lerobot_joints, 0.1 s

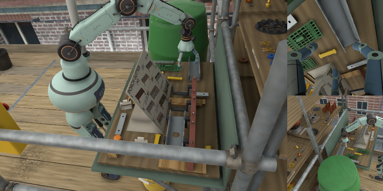R joints -20 51 67 -2 59 80, 587 220 135, -2 -1 -100, 52 -86 0, 102, tips 0 -59 147, 51 29 147, -51 30 147. Torso joints 310. Base. Camera 622 -947 879, -21 73 -65, 98 18 -11
{"j1.pos": -20.4, "j2.pos": 50.7, "j3.pos": 66.9, "j4.pos": -2.3, "j5.pos": 58.6, "j6.pos": 80.5, "grip.pos": 72, "thumb_x.pos": 0.0, "thumb_y.pos": -59.0, "thumb_z.pos": 147.0, "index_x.pos": 51.2, "index_y.pos": 29.2, "index_z.pos": 146.7, "middle_x.pos": -51.3, "middle_y.pos": 29.7, "middle_z.pos": 146.7, "t1.pos": 310.4, "forward.pos": 0.0, "left.pos": 0.0, "turn_left.pos": 0.0}

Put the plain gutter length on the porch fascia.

{"j1.pos": -23.3, "j2.pos": 58.6, "j3.pos": 54.2, "j4.pos": -2.2, "j5.pos": 63.1, "j6.pos": 82.6, "grip.pos": 72, "thumb_x.pos": 0.0, "thumb_y.pos": -59.2, "thumb_z.pos": 147.0, "index_x.pos": 51.3, "index_y.pos": 29.1, "index_z.pos": 146.6, "middle_x.pos": -50.9, "middle_y.pos": 29.4, "middle_z.pos": 147.1, "t1.pos": 310.4, "forward.pos": 0.0, "left.pos": 0.2, "turn_left.pos": 0.0}
